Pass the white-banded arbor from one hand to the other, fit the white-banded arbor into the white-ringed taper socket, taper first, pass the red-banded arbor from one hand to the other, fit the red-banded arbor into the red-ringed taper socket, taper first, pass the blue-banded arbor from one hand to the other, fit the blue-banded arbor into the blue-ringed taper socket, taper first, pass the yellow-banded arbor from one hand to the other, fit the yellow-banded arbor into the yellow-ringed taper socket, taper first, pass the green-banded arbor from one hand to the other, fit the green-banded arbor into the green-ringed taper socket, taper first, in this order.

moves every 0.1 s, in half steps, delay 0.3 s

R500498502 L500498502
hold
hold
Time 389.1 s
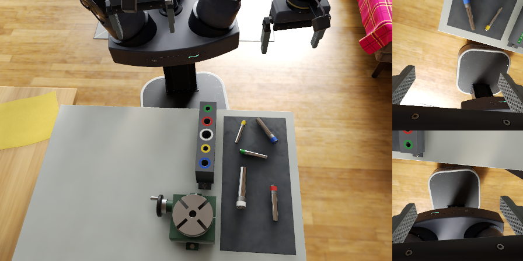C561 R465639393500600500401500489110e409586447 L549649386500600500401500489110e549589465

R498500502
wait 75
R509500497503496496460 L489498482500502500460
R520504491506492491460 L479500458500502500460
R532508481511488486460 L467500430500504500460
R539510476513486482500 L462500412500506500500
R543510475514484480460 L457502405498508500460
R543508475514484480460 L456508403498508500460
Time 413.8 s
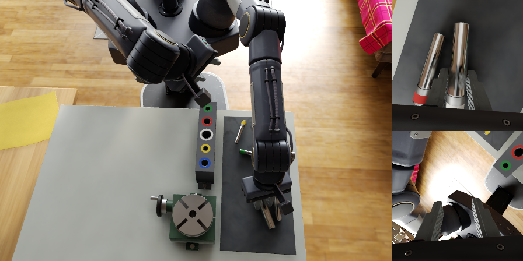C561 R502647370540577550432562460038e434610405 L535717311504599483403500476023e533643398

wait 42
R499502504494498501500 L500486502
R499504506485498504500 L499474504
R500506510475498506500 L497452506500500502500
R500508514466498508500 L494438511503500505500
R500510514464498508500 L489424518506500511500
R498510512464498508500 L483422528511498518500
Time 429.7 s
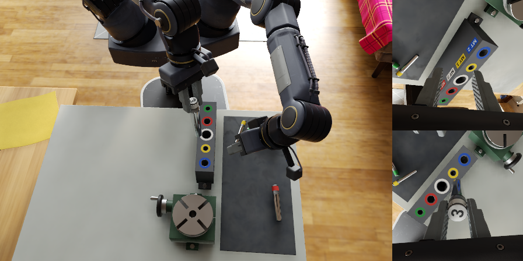C561 R493661354506598479424491436023e436597421 L521683334459590517412467465038e540634402

R510526504518510503500 L547546461476516474500
R502526502510506502500 L545546461476516474500
R497522504504502501500 L543544461476516476500
R497520504 L545544461476516476500
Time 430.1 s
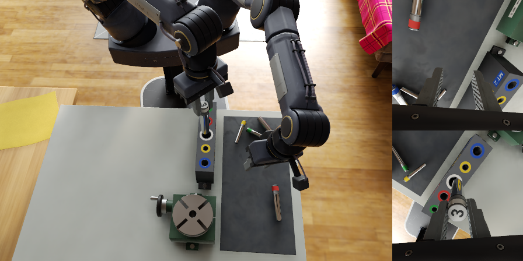C561 R498665354501600495420497441023e444604415 L530692327474596506405476479038e540634402

R499514504 L541540464477514478500
R500506502 L529530472483510483500
L519516485488506490500
R498496502 L507506495
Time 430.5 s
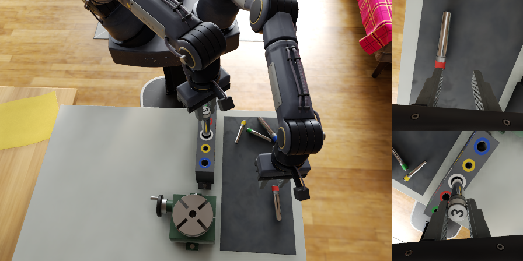C561 R498671355500600499418500443023e445606413 L540702318492599492401492494038e540636401

hold
L498498502
hold
hold
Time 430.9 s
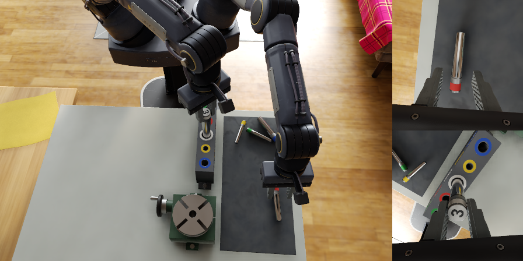C561 R499672354500600499418500443023e445607413 L545707314500599483400499499038e540636402

hold
R497494504
hold
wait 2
R498498502
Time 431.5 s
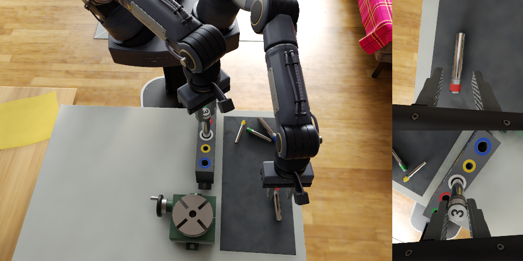C561 R498672355500600499418500443023e445607413 L545707314499599483400499499038e540636402

R498500502
R498504502
R500506502500502498500
R498506502
R498506502500500500500
R498504502
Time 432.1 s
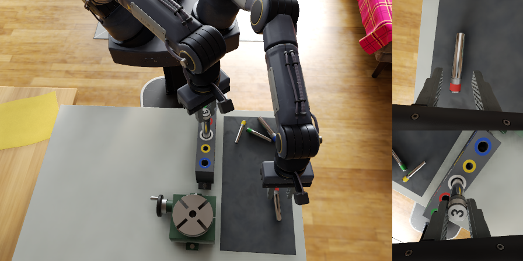C561 R498673355500600499418500443023e445607413 L545707314499599483400499499038e540636402

hold
hold
hold
R499508504 L498508500500502498500
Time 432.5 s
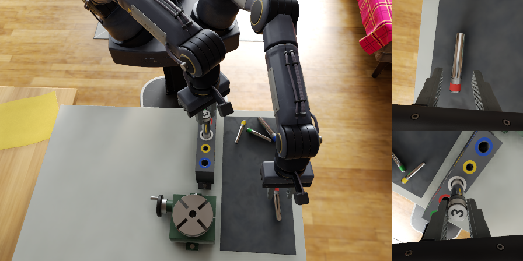C561 R498675354500600500418500443023e445607412 L545707314499599483400499499038e540636402

R499520504 L498518498
R498534502 L497528493498502498500
R498544502 L499530492498502500500
R498550502 L499530494
R498550502 L499526496
